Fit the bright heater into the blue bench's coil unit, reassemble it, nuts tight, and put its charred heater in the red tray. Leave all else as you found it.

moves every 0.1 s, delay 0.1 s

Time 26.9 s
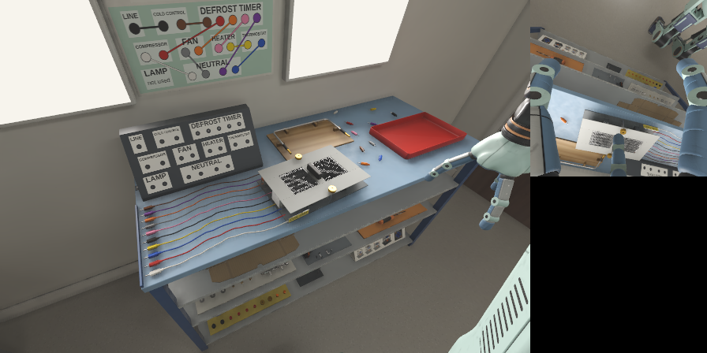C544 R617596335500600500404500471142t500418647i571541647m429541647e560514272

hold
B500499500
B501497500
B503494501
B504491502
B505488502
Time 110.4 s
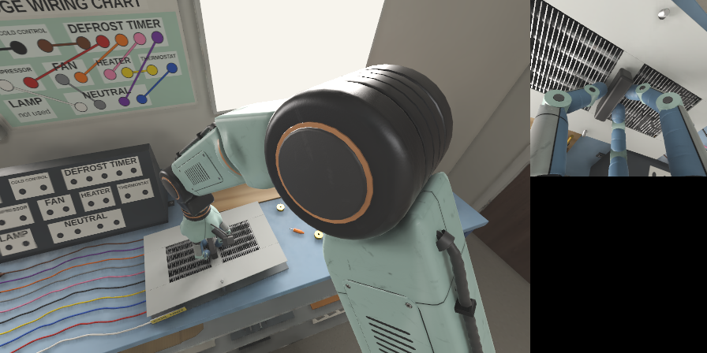C544 R466640331500600500407500463022t500475647i513507647m486508647e518526284

Ri495497500m505497500
Ri495497500m505497500
Ri494497500m505497500
Ri494496499m505497500
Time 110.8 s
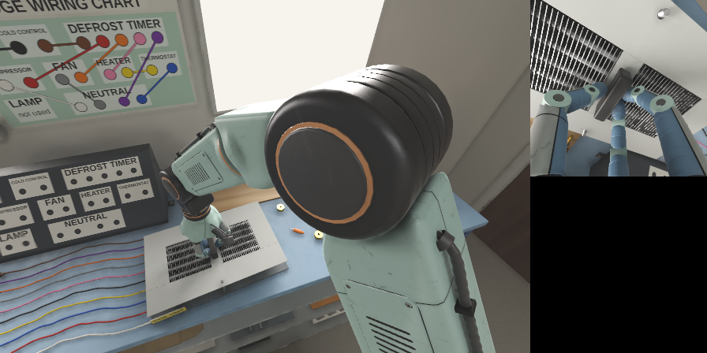C544 R466640331500600500407500463014t500475647i507505648m491505647e518526284

Rt500502499i498498498m502499499
Rt500516494i484489488m516491489
Rt500528485i471482472m530483473
Rt500536477i463478459m536479460
R500498500t500534479m535479462
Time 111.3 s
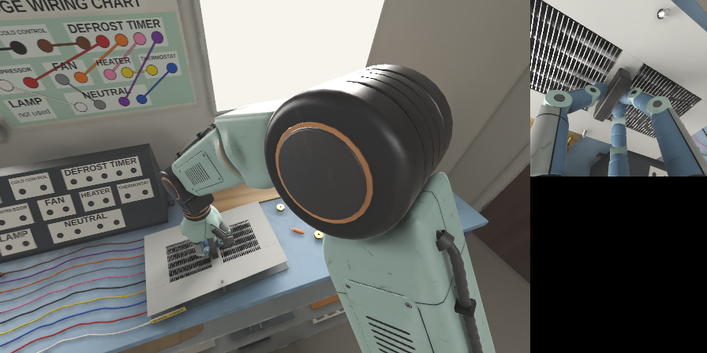C544 R466640331500600500407500463007t500478646i505504646m495504645e518526284

R500495500
R500491500
R500488500500501500500
R499483500500504500500
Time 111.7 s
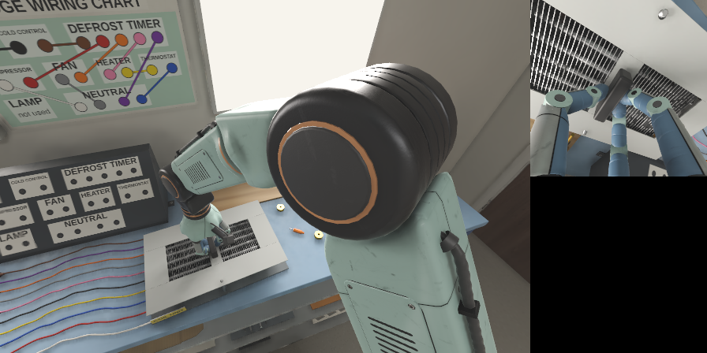C544 R466638331500600500407500463007t500478646i504504645m495504645e519525283

R496480499500508500500
R487484496500513500500
R478492493500517500500
R472497491500518500500
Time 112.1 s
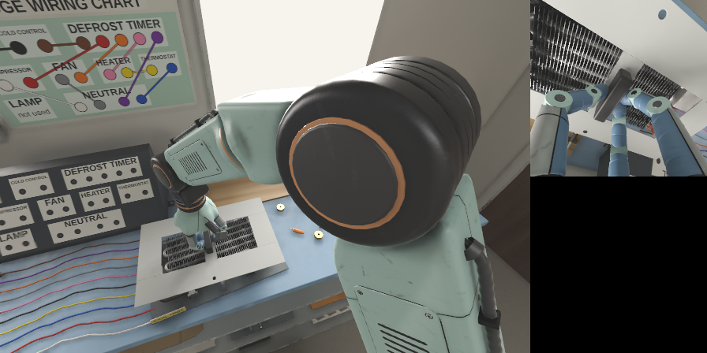C544 R462631330500600500403500477007t500478646i504504645m495504645e518524281

R469499490499519500500
R469499489499519500500
R469500489500519500500
R469499489500519501500
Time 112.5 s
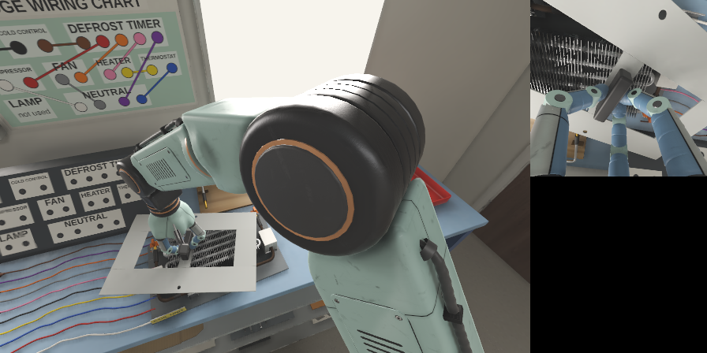C544 R449631326500600500400500505007t500478646i504504645m495504645e510528281

R469499490500519501500
R469499490500519500500
R469499490500519500500
R469499490500519501500
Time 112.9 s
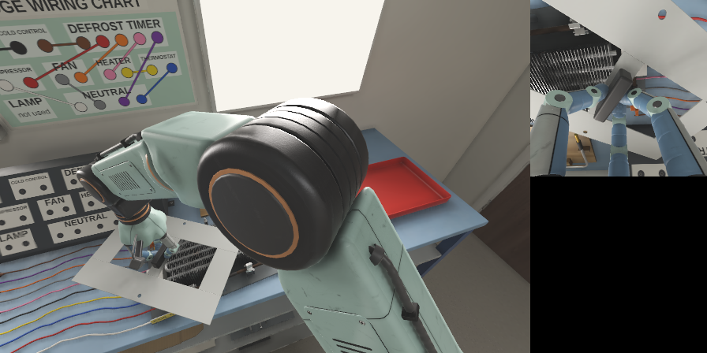C544 R435631322500600500406500534007t500478646i504504645m495504645e502533281

R469499489500519501500
R469500489500519501500
R469500490500519500500
R469499490500519500500
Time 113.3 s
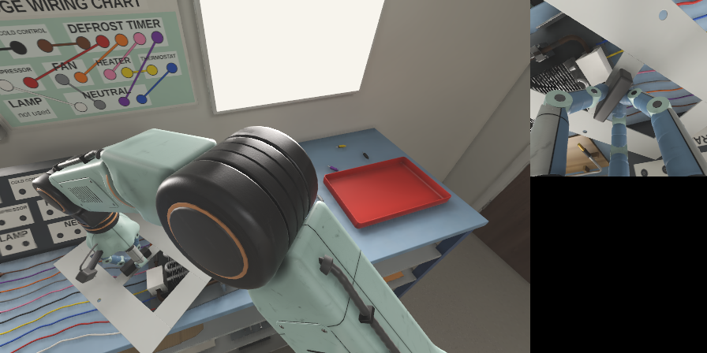C544 R421631317500600500419500559007t500478646i504504645m495504645e494540280

R469499490500519501500
R469499489500519501500
R469499490500519501500
R469499490500518500500
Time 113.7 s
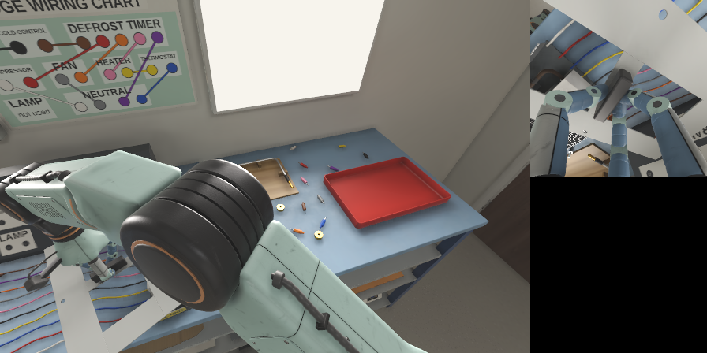C544 R408631313500600501439499580007t500478646i504504645m495504645e484549279

R470501490500518500500
R475506491500518501500
R483511494500517501500
R492513498500511500500
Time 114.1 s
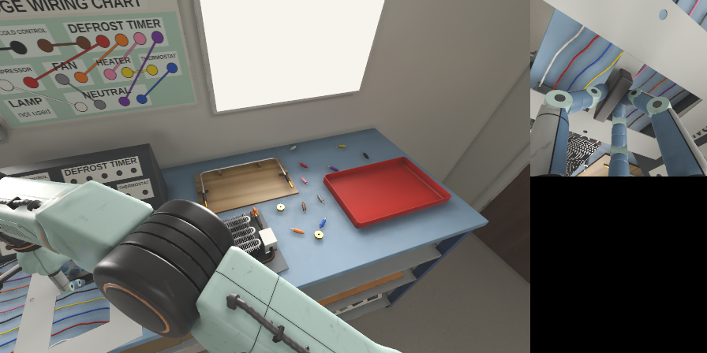C544 R396633310500600501463499593007t500478646i504504645m495504645e476560277

R497513499500505500500
R499508500
hold
R501499500
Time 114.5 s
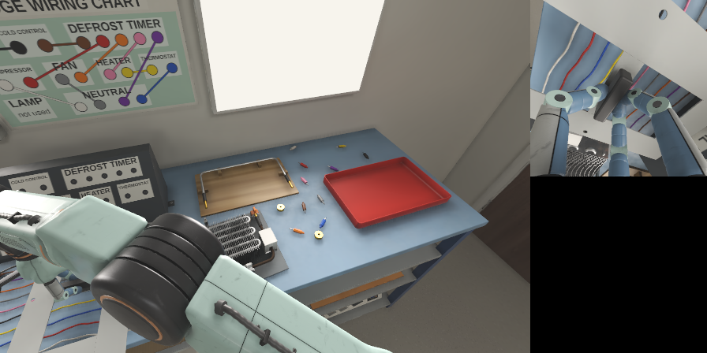C544 R394638309500600501470499595007t500478646i504504645m495504645e475563277

hold
R501500500
R500506500
R500513499
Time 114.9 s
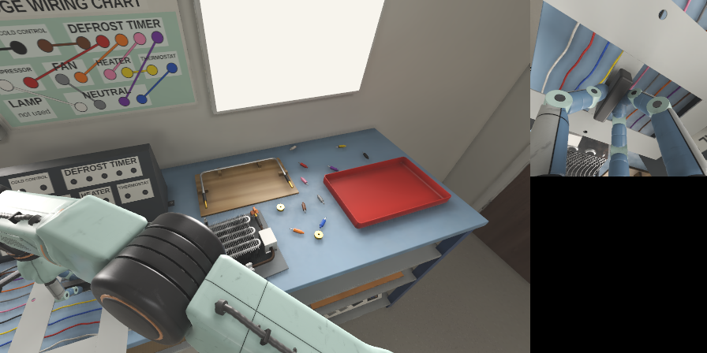C544 R395638309500600501470499595007t500478646i504504645m495504645e475563277

R500520499
R500523499
R501523499
R501520499
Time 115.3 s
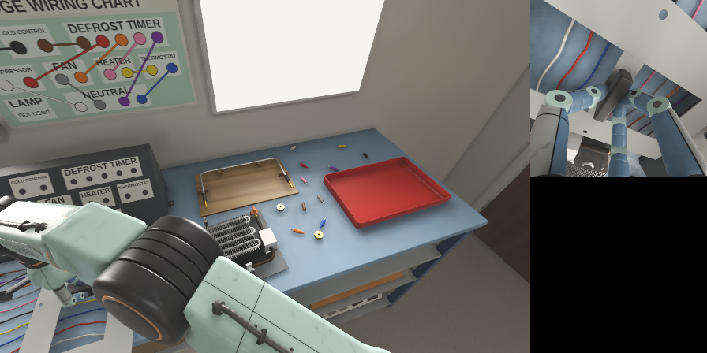C544 R395647309500600501470499595007t500478646i504504645m495504645e474565278

R500515500
R500511500
hold
R501500500
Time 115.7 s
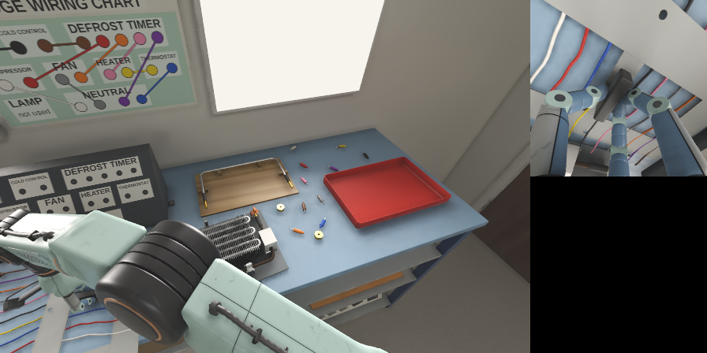C544 R395654309500600501470499595007t500478646i504504645m495504645e473567278

hold
hold
R500501500
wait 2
Rt500518491i479487483m520488484
Rt500500499i499500500m501500500
Rt500498500i502501500m498501500
R500502500t500497500i502501500m498501500
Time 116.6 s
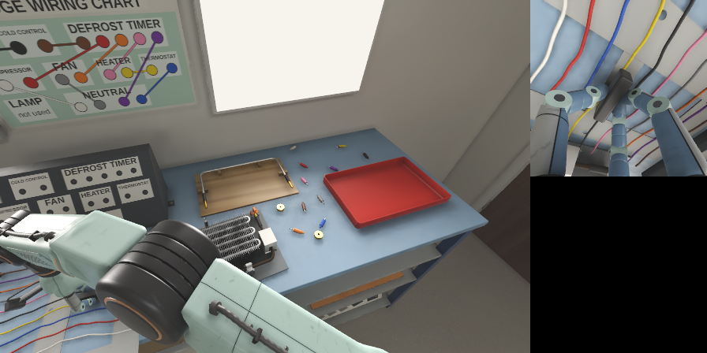C544 R395654309500600501470499595010t500477646i505505646m494505646e473567278

hold
R500497500500501500500
R500484500500507500500
R501471501500516500500
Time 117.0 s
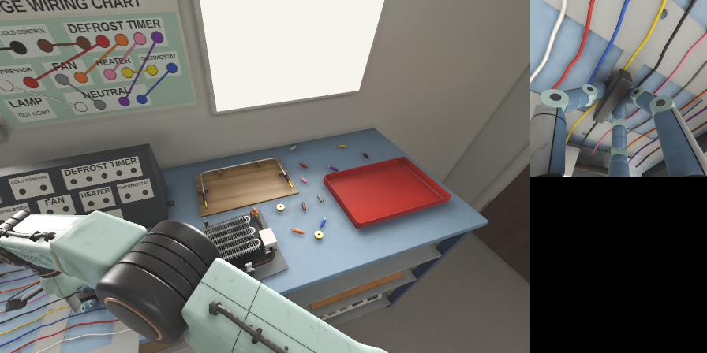C544 R395651309500600501474499597014t500474646i507506646m492506646e473566278

R506466506500533500500
R513469513499548500500t500502500i507504500m493504500
R523481523499554500500t500504500i509505500m492504500
R532493532499556500500t500506501m492504501
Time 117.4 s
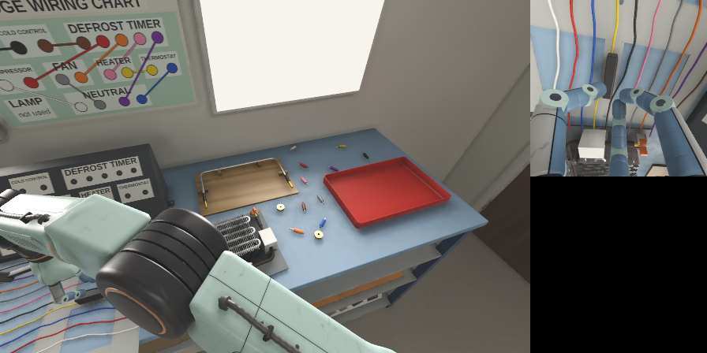C544 R399639313500600501526500597017t500475646i510507646m489507645e478558280

R537499536499557500500i505502501
R537500537500557500500i503501501
R536500536500555500500
R534500534500552500500i501500500
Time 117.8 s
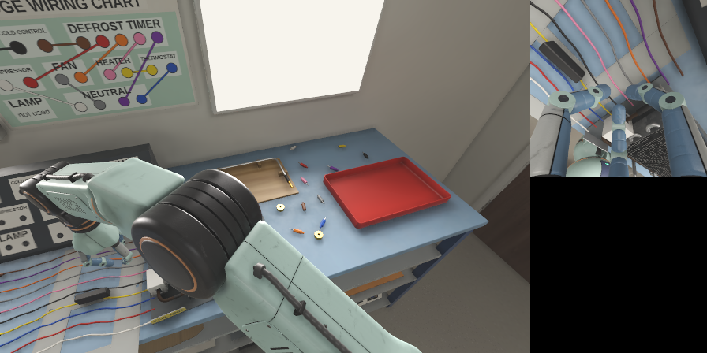C544 R414639328500600500589500545023t500480647i516510647m484510646e488551287

R527503527500545500500
R517506517500533500500
R508505508500518499500t500499500
hold
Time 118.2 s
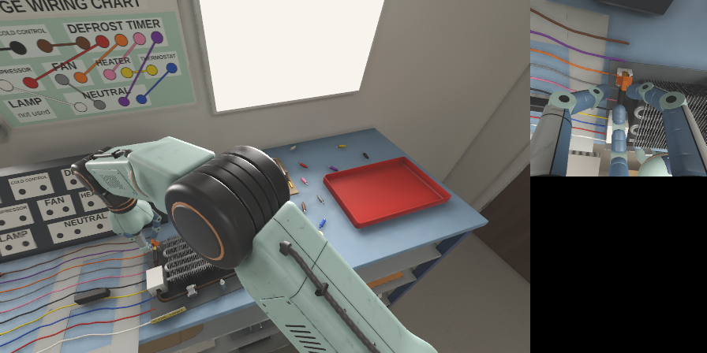C544 R425640337500600500599500488023t500481647i517510647m483510646e493549291

R500500500500501500500
hold
R500500500t500505500i496497500m503498500
R500504501
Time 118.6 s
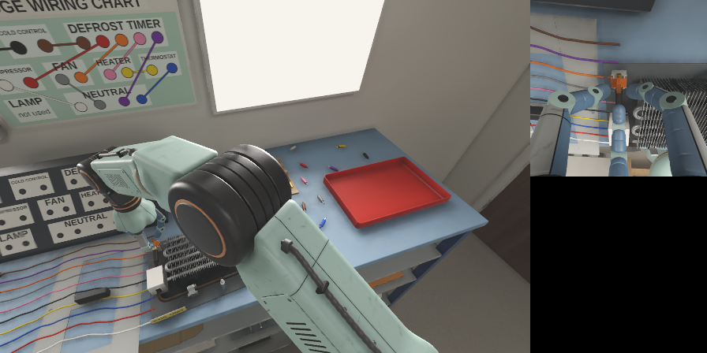C544 R425641338500600500599500485024t500480647i517510647m483510646e493549291

R500509501t500505500i496497500m504498500
R500511501t500505500i495497500m504498500
R500510500t500505500i495498500m504498500
R500507500t500505500i495498500m504497500
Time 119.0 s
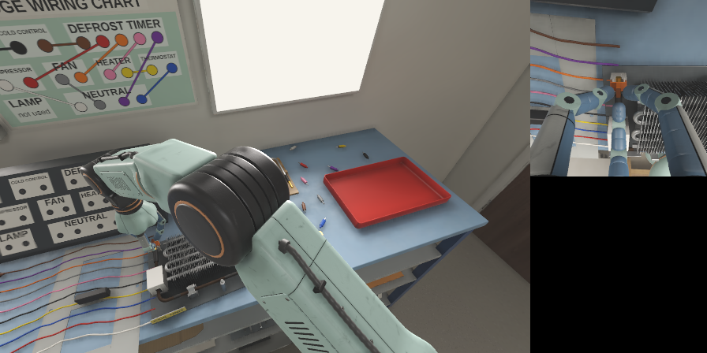C544 R425644338500600500599500485012t500487647i512506647m488507646e492550292

Rt500505500i495497500m504497500
R500501500t500500499i499499499m504497500
Rt500499499i500499499m504498500
Rt500507497i493495496m505497497
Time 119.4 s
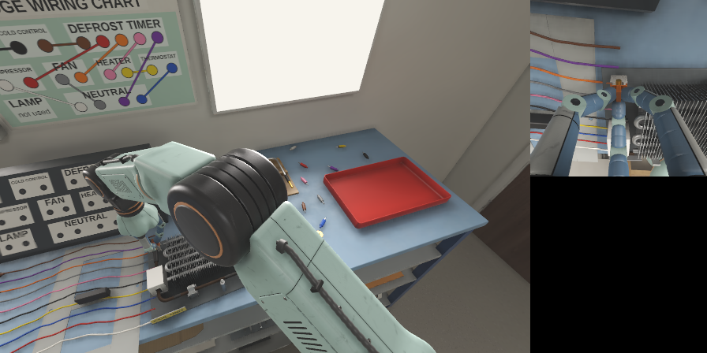C544 R425645338500600500599500485006t500489647i509506647m491505647e492551292

Rt500515493i483490490m513492491
Rt500517491i480488487m517490487
Rm516491488
Rt500515492m516491489
R500499501
R500498501
R500496501t500516491i481487486m517490488
R500495501t500518490i479485484m519489486
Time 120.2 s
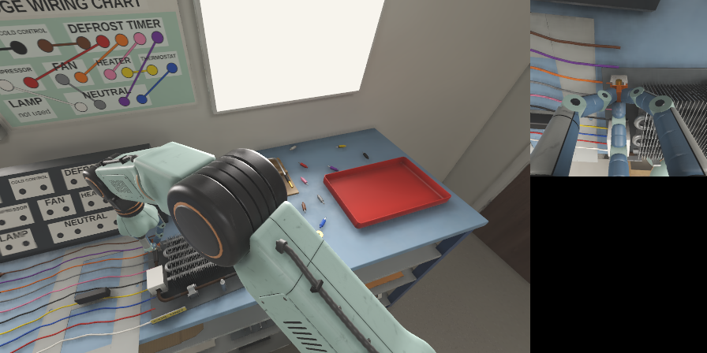C544 R425645338500600500599500485002t500491646i507505646m493504646e492551292

R500493500t500520488i477484482m521487483
R500492500i476484481m522487482
Rt500520488
R500499500i476483481
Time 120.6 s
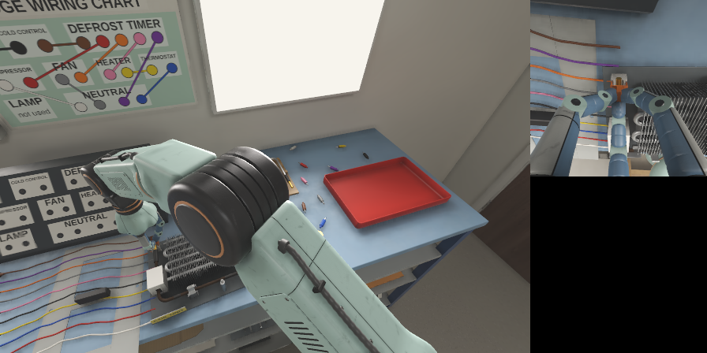C544 R425643338500600500599500485001t500491646i507505646m494504645e492550291

hold
hold
R501496500t500519489i478484482m520488485
R501491500t500517490i480485485m518490487
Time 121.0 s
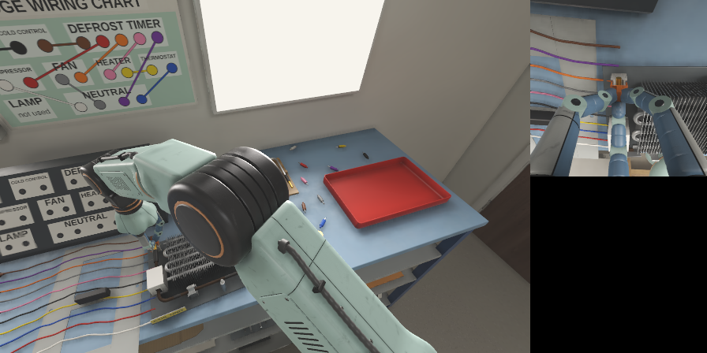C544 R425642338500600500599500485001t500491646i507505646m493504645e492550291

R500480500500502500500t500516491i482486486m516491489
R503471501500504500500t500515492i483486488m515491490
R518472504500506500500t500514492i484487488m514492490
R535480509500508500500t500514493i484487489m514492491
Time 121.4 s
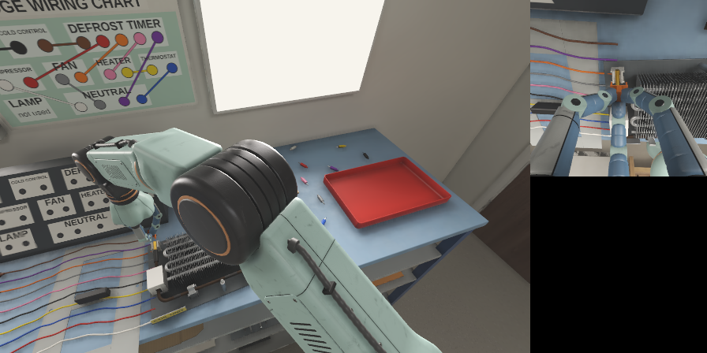C544 R428632339500600500598500480002t500491647i507505647m493504645e496544290

R546489513500508500500i485487489m513492491
R551497513500507499500t500513493
R552500513500507499500m513493492
R552500514500508500500
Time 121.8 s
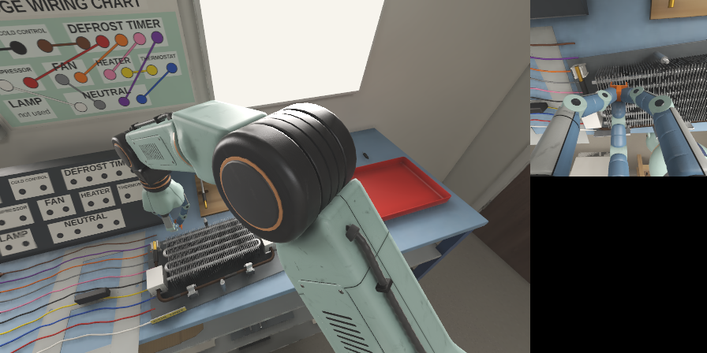C544 R452630344500600500595501468002t500491647i508505647m493504646e509534289

R552500514500508500500m512493492
R552500514500507499500i486487490
R552500514500507499500
R551500513500507499500
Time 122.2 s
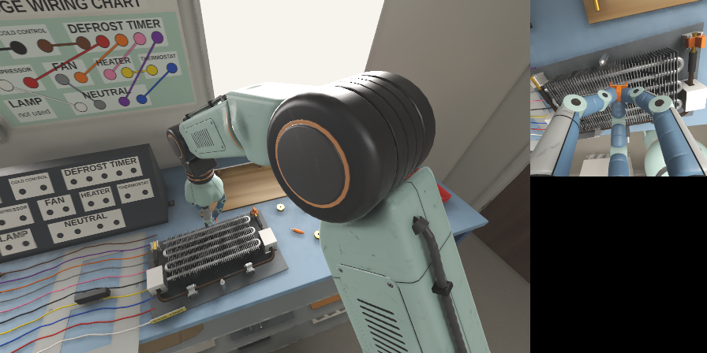C544 R472630349499600500591501458002t500491647i508505647m493504646e521527289

R551500513500507499500
R552500514500507499500
R551500514500507500500
R551500514500507500500
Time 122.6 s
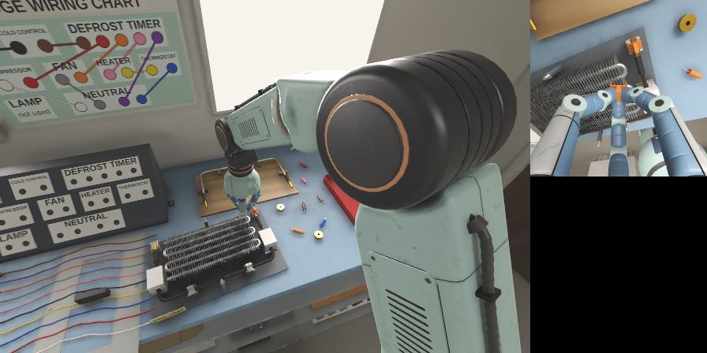C544 R495630355499600500586501449002t500491647i508505647m493504646e530523288

R552500514500507499500
R552501513500507499500
R551501514500508499500
R550503513500508499500
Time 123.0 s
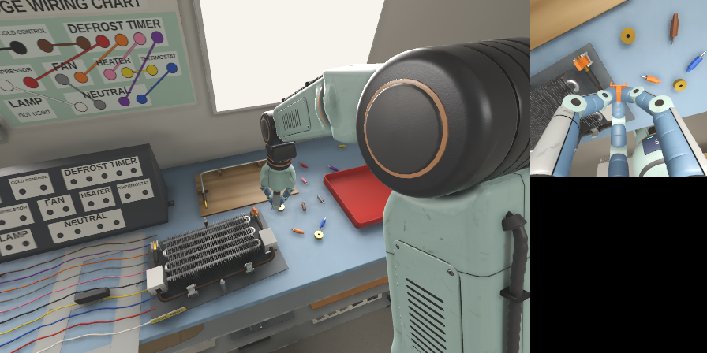C544 R517630360499600500580501439002t500491647i508505647m493504646e538522288

R543516511500508499500
R534530509500509499500
R518538506500508500500
R506539502500506500500
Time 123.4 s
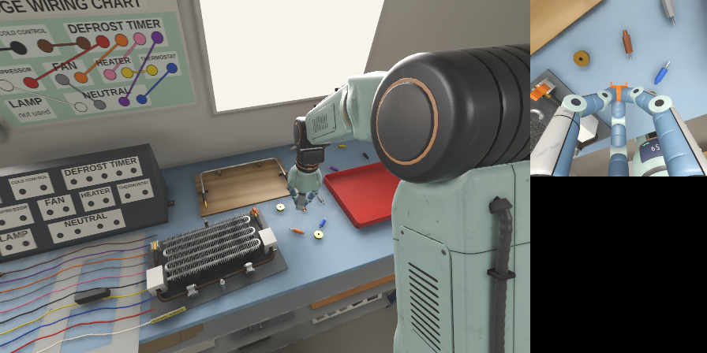C544 R532641364499600500572500430002t500491647i508505647m493504646e541526295

R501532500
R500521500501501499500
R499510500
R499503500t501513493i486487489m511494493
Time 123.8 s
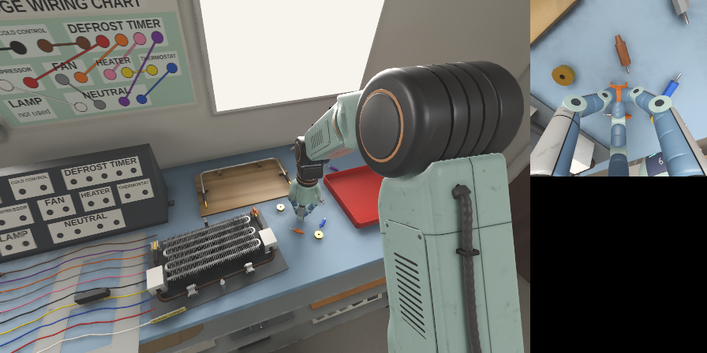C544 R532650364500600500569500428002t500491647i508505647m493504646e540529299

hold
hold
Rt500507497i493493496m506497497
Rt500499500i500500501m501500500
Rt500498500i502501500m498501500
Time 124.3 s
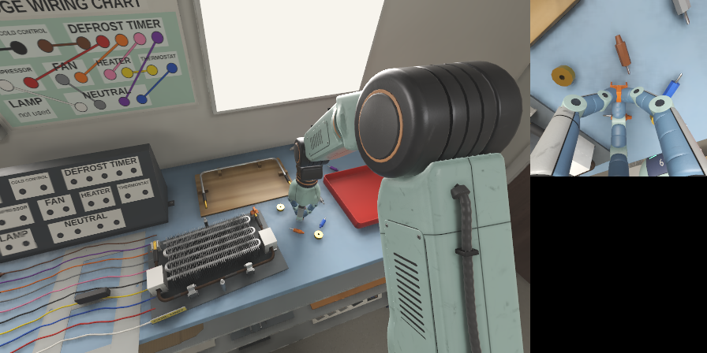C544 R532650364500600500569500428003t500490647i508506647m492505646e540529300

Rt500496500i504501500m497502500
Rt500490500i509504499m491505500
R500497500t500490499i510504499m491505500
R500484500500498500500t500494499i506503499
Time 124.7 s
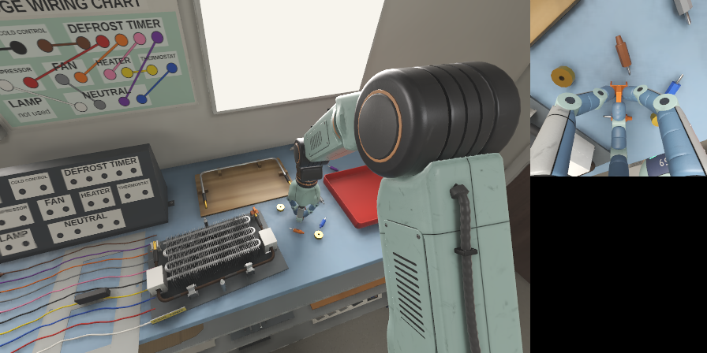C544 R532650364500600500569500428019t500481647i515509647m486509646e540529299

R496472500500493500500t500499500i502501500
R482471500500485500500
R465477501500478500500
R453487502500476500500
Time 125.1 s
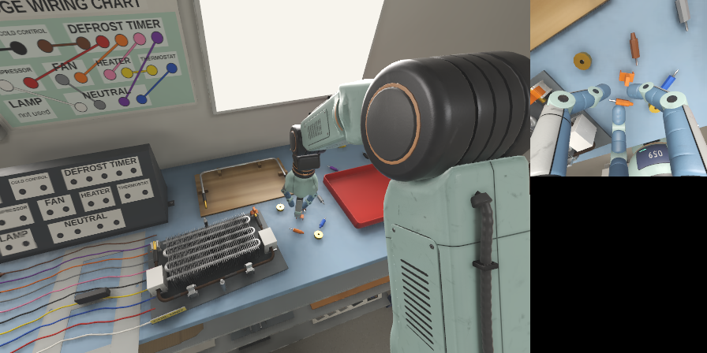C544 R524639364500600500583500444024t500480647i517510647m482510646e538526295

R448496503500477500500
R447500503499478500500
R452501502500480501500
R463503502500483501500
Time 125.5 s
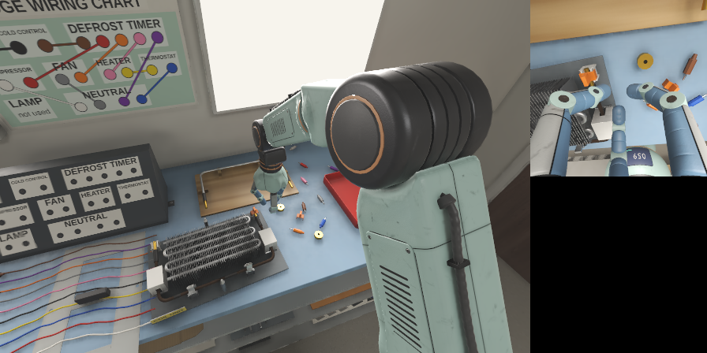C544 R503638366500600500596500474024t500480647i517510647m482510646e530530297

R475504501500487501500
R487503501500493501500
hold
R500500500
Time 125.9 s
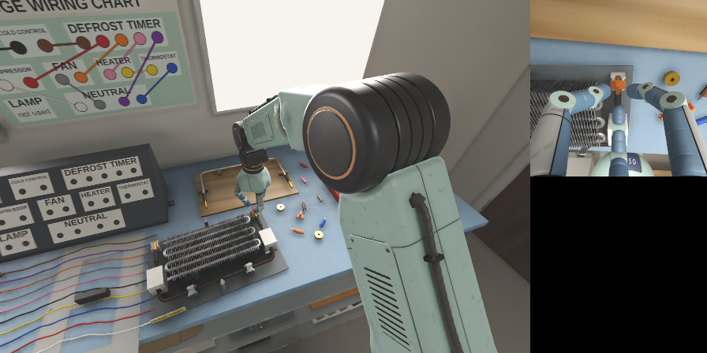C544 R496639366500600500599500486024t500480647i517510647m482510646e527532298

hold
R500501500t500505500i496498500m503498501
R501506499
R501511498t500505500i496497500m504498500
R501513498t500505500i496497500m505497500
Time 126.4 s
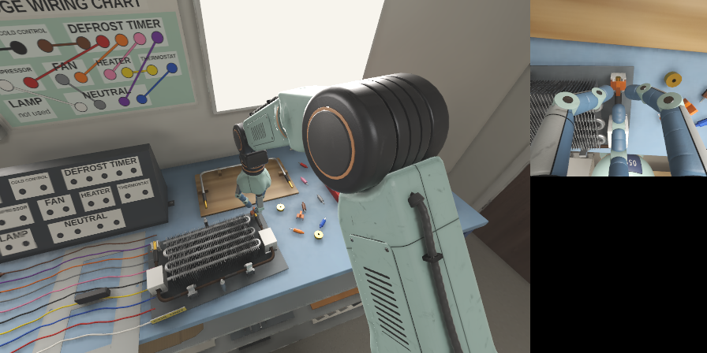C544 R496642366500600500599500485016t500485647i514508647m485509647e527532299

R500511498t500505500i496497500m505497500
R500507499t500505500i495498500m505497500
R500503500t500500499i495498500m505497500
Ri497499500m505497500
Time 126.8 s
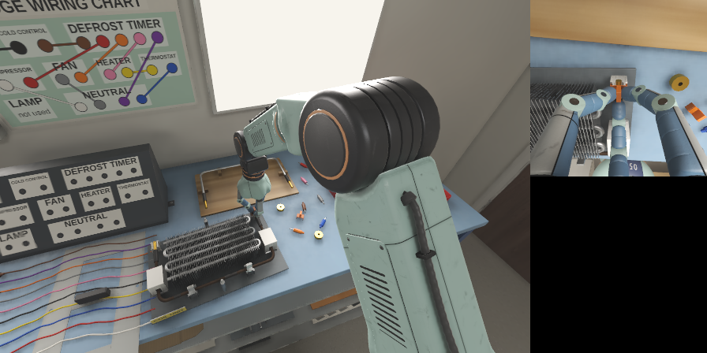C544 R496645365500600500599500485007t500489647i510506647m490506647e526533300

Ri500500499m503498499
R500501501t500510496i491494494m509495494
Rt500517492i482489487m517490487
Rt500517492i481488487m518489486
Rt500517491i480487486m520488485
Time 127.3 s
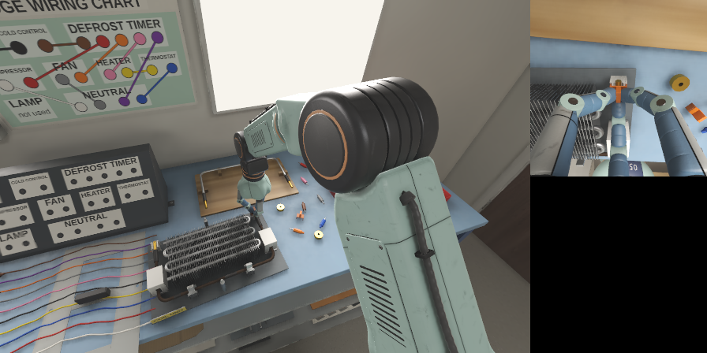C544 R496645365500600500599500486001t500491646i507505646m493504646e526534300

Rt500519489i478485483m523486482
R500499501
R500498501
R500496501i478484482
R500494501
R500493501
R500492501
R500492501
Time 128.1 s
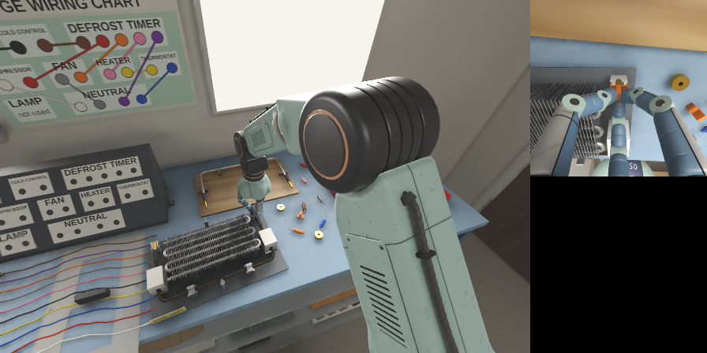C544 R496644365499600500599501486001t500491646i507505646m493504646e527533299

hold
hold
R500497500t500518489i480484484m521488484
R501491499500501499500t500516491i483485486m519489486
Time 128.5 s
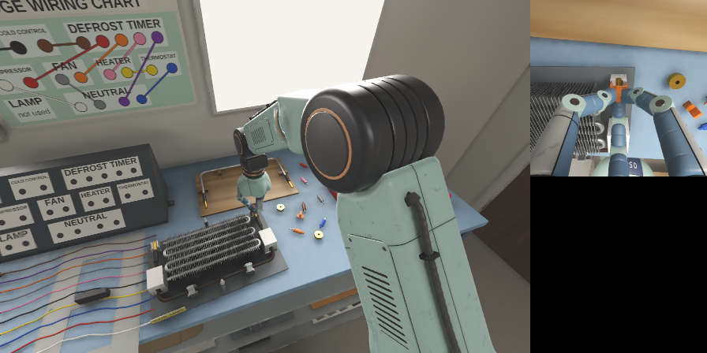C544 R496643365499600500599501485001t500491646i507505646m493504646e527533299

R504483498500506500500t500515492i484486488m517490488
R510478497500511500500t500514492i485487489m516491489
R526485493500514500500t500513493i486487490m515491490
R539496489500517500500i487488490m514492490
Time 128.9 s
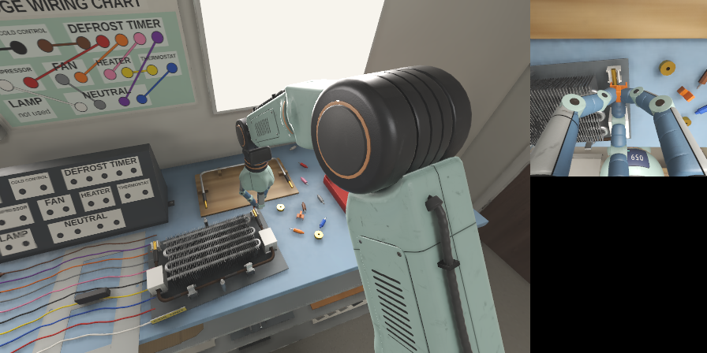C544 R502635364500600500596500472002t500490646i507505646m493504646e531528295

R543508488499519500500m514492491
R539517489499520500500m513492491
R524527493500518499500t500512493i487488490
R509531498500514499500i488488490
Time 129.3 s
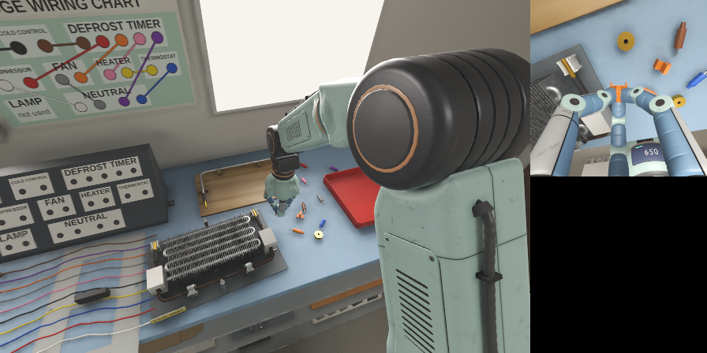C544 R517642359500600500584500446002t500490646i508505646m493504646e536526293

R501527500500509500500t500512494
R500520500i488488491m512493492
R500510500
hold
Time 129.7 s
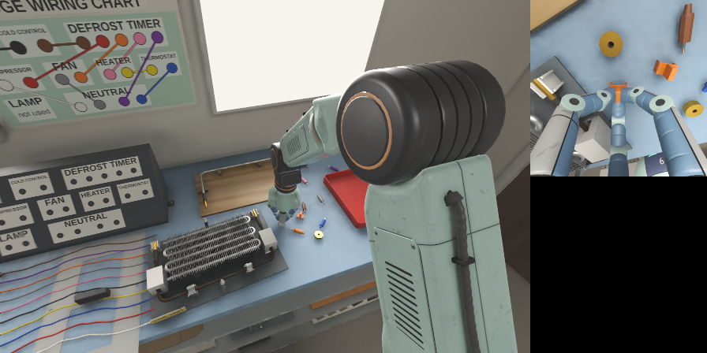C544 R517651359500600500579500439002t500490646i508504646m493504646e535529297

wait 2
Rt500506497i494494496m506496496
R500500500t500499500i499500500m501500500
Rt500498500i502501500m498501500
R500501500t500496500i504502500m497502500
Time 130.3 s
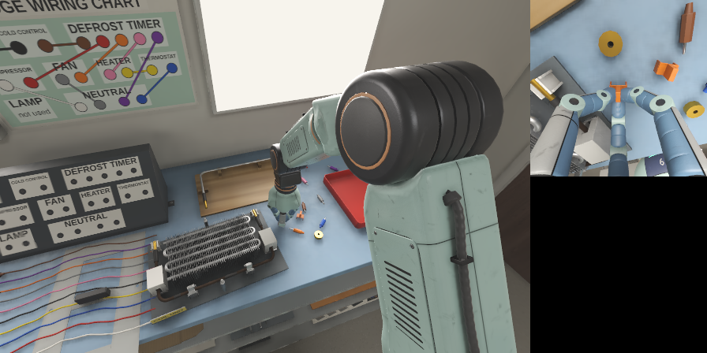C544 R517651359500600500579500439005t500488647i509506647m492504646e535529297

Rt500491500i509504500m491505500
R500497500500499500500t500491500i509505500m491505500
R500484500500492500500t500495500i506503500
R498472498500483500500
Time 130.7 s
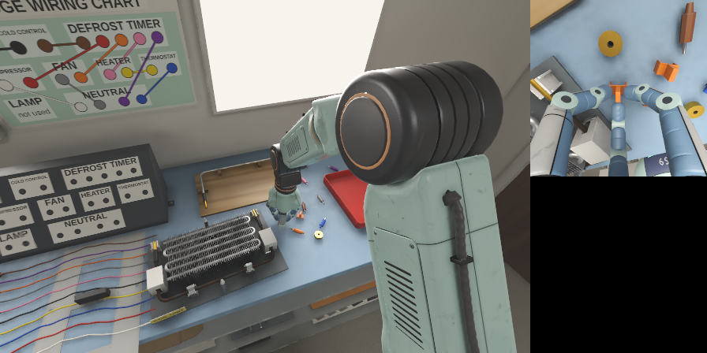C544 R517650359500600500581500441022t500480647i516509646m485508646e535528296

R493471488500466499500m499501501
R487478477500451499500
R480489467500445500500
R476497460500443500500
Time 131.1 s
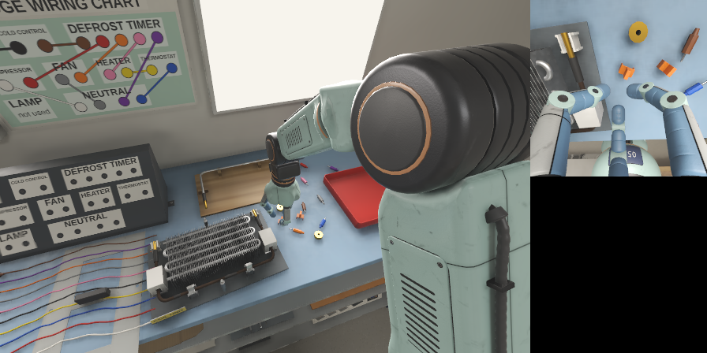C544 R513639352500600500600500494025t500479647i518510646m483510647e536521286

R475500456500443500500
R474500455500443500500
R475500457499444500500
R476500460499446500500
